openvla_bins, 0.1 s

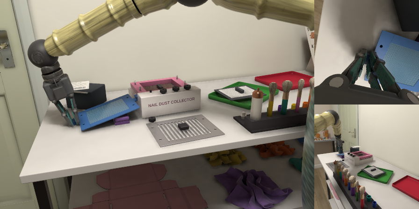R -288 46 908, 25 87 43, 90 -37 22, 10. Base. Camera 387, -4 -93 -37

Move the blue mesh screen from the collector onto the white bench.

127 126 126 128 128 128 0 128 128 128
